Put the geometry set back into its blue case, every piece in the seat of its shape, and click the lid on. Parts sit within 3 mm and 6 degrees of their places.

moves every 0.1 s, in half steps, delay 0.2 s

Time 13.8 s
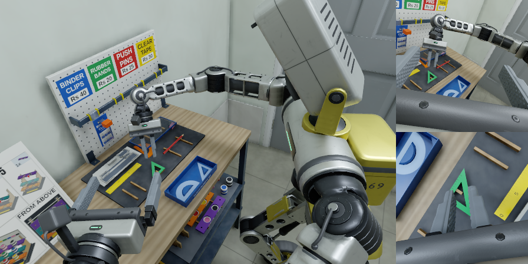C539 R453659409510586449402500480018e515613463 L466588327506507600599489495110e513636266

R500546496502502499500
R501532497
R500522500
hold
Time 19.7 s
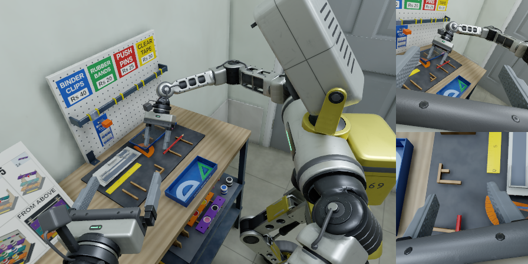C539 R452661427477575438406498533067e533616482 L466588327506507600599489495110e513636266

R428504531492524502500
R452502520494518501500
R475500509
hold
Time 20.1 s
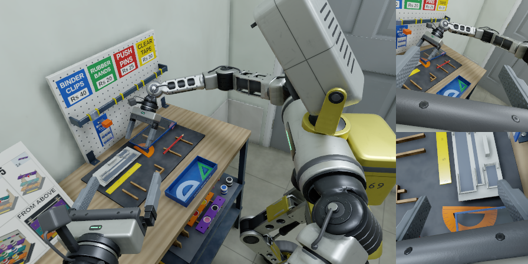C539 R433662435463571439414500552093e525619475 L466588327506507600599489495110e513636266

R498500501
hold
hold
R491510492
R480522481
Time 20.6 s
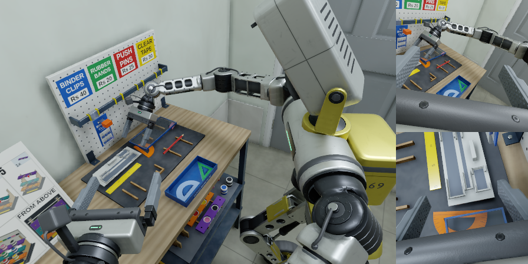C539 R430662436461570440416500555093e524619474 L466588327506507600599489495110e513636266

R472532470
R469536469
R478538478
R491536492
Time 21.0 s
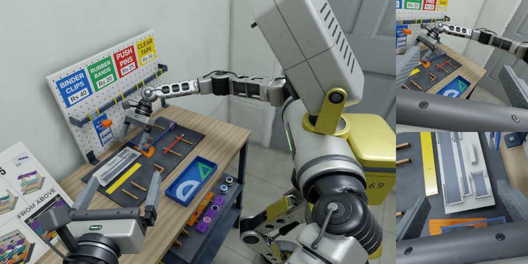C539 R427666433461570440416500555093e520621469 L466588327506507600599489495110e513636266

R497528499
R500518500
R499508498
hold
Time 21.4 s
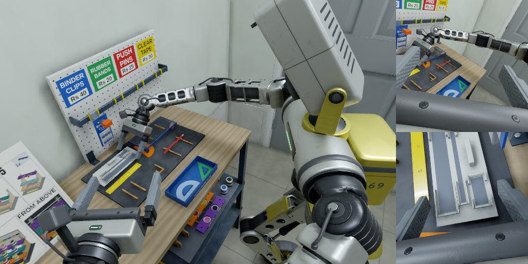C539 R424673430461570440416500555093e517624463 L466588327506507600599489495110e513636266

hold
R501500502500500500479
hold
hold
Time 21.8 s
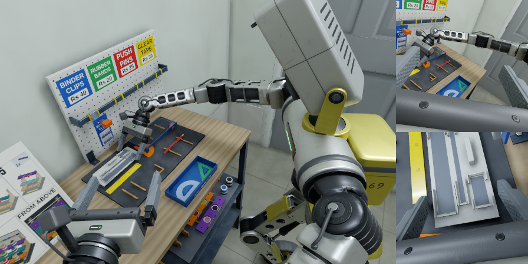C539 R424674430461570440416500555093e516625463 L466588327506507600599489495110e513636266

hold
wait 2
R500488500
R503476498
R518470487
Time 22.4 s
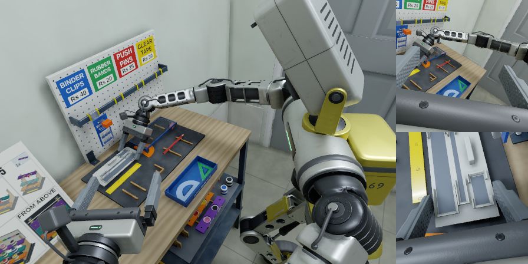C539 R424674430461570440416500555081e517625463 L466588327506507600599489495110e513636266

R537472477
R560478464
R576484455
R586486449498500501500e549478555
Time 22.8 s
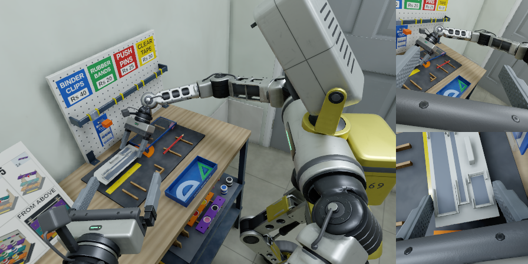C539 R429668427461570440417500555081e520622469 L466588327506507600599489495110e513636266

R586486449
R580490450499500498500
R569500456
R543520474
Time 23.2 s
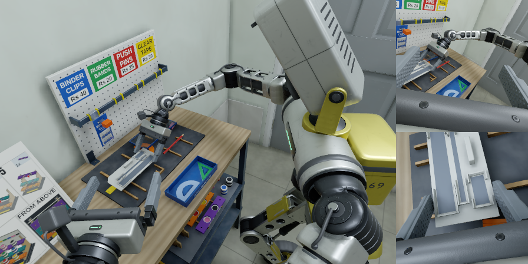C539 R447666417460569441417500556081e532618481 L466588327506507600599489495110e513636266

R517540490
R503542498
R499530498
R500516500
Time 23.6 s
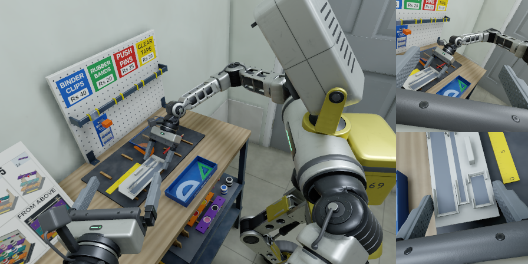C539 R454671412460570440417501556081e535618484 L466588327506507600599489495110e513636266

R500510500500500500511
hold
hold
hold
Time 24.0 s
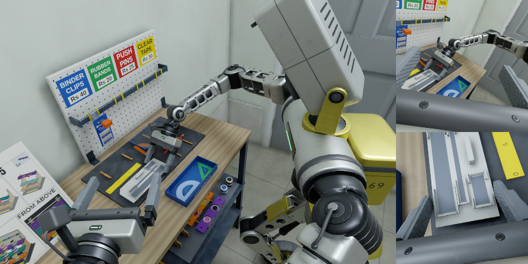C539 R454674412460570440417501556092e535620483 L466588327506507600599489495110e513636266

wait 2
R500482500
R497464499500500500491
R484452493502500499500
R466454485505500497473
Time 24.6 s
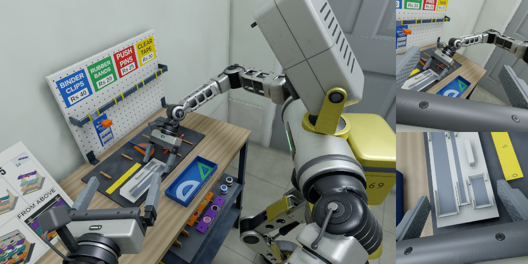C539 R454672412460570440417501556092e535620483 L466588327506507600599489495110e513636266

R442462475509498495500
R424472467512498493482
R418478464512498493500
R423480465512498493492
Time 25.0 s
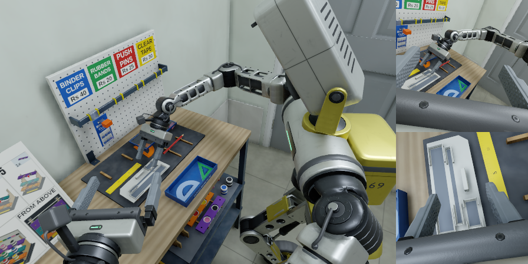C539 R445663408463573443417500555049e529616479 L466588327506507600599489495110e513636266

R440486474510500494500
R458490482507500496500
R479496491
hold
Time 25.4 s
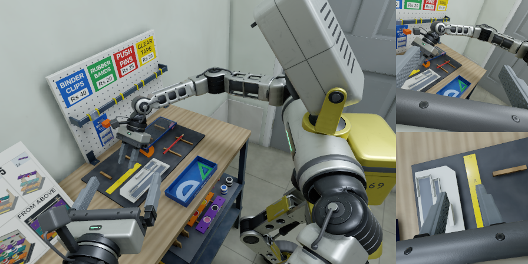C539 R430659401467580449416500554038e514613462 L466588327506507600599489495110e513636266

hold
hold
hold
R487516498
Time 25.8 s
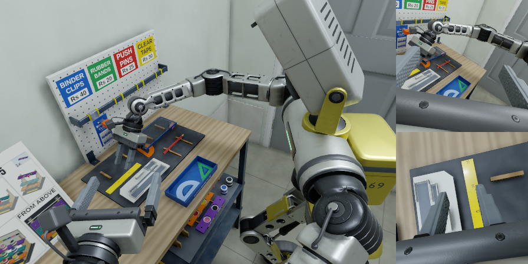C539 R429659401468580449416500554038e512612459 L466588327506507600599489495110e513636266

R477534492
R473548488
R473552490
R483550494
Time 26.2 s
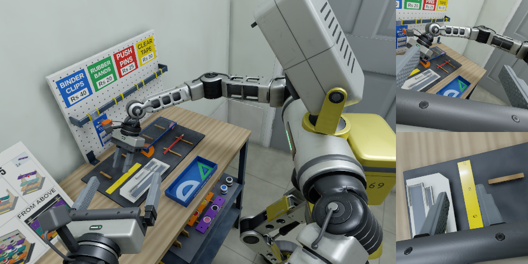C539 R426664400468580449416500554038e511614456 L466588327506507600599489495110e513636266

R494544497
R500532500
R500522500
R500512500
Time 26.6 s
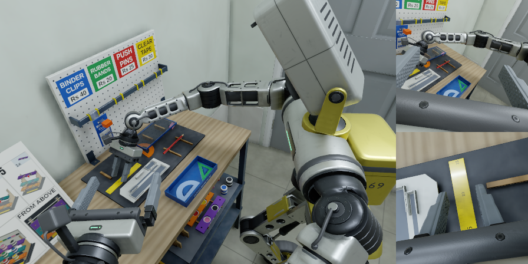C539 R423673398468580449416500554038e508620449 L466588327506507600599489495110e513636266

hold
hold
R500500500500500500481
hold
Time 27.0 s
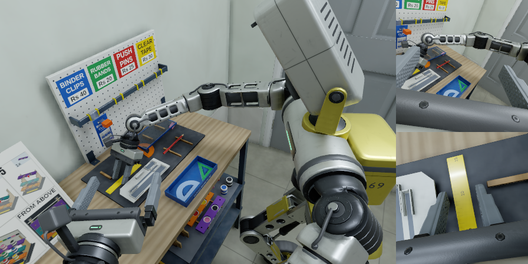C539 R423676398467580449416500554038e509621448 L466588327506507600599489495110e513636266

hold
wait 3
R500482500
R504464500
R526452490
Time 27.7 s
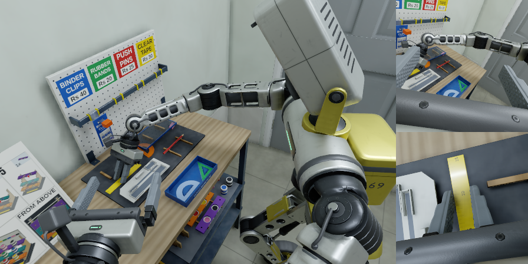C539 R423676398467580449416500554023e509621448 L466588327506507600599489495110e513636266

R553452479e521462557
R575458474
R586466470
R587470467500502500500
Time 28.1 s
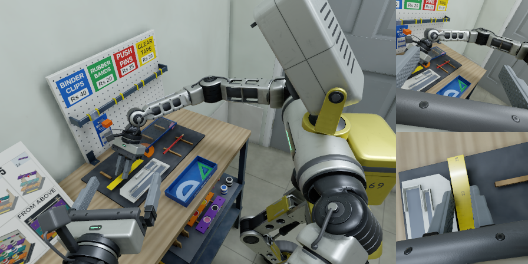C539 R428667396467580450416500554023e511616456 L466588327506507600599489495110e513636266

R582470467
R568476473499500498500
R546484483
R523494492
